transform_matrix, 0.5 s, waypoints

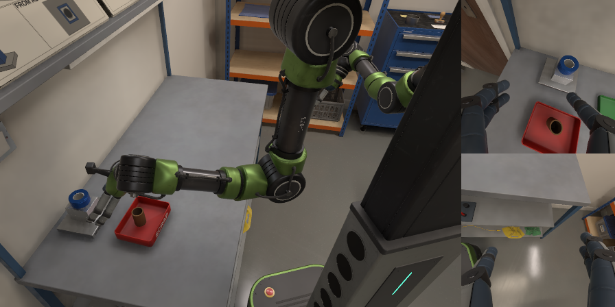R 652 -161 124, 42 44 -79, 89 -38 26, 126, tips 0 -75 146, 12 74 147, -12 74 147. L 173 682 177, 12 61 -79, 98 -19 0, 90, tips 0 54 145, 12 -52 147, -12 -53 147. Base. Camera -391 482 796, 73 -19 -66, -24 -97 2
right matrix: 0.183 0.889 0.420 0.652 0.815 -0.376 0.441 -0.161 0.550 0.261 -0.793 0.124; gripper: 0.126; thumb: 0.000 -0.075 0.146; index: 0.012 0.074 0.147; middle: -0.012 0.074 0.147
left matrix: 0.149 0.981 0.121 0.173 0.771 -0.193 0.607 0.682 0.619 0.003 -0.786 0.177; gripper: 0.090; thumb: 0.000 0.054 0.145; index: 0.012 -0.052 0.147; middle: -0.012 -0.053 0.147
base: 0.000 0.000 0.000

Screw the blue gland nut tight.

done
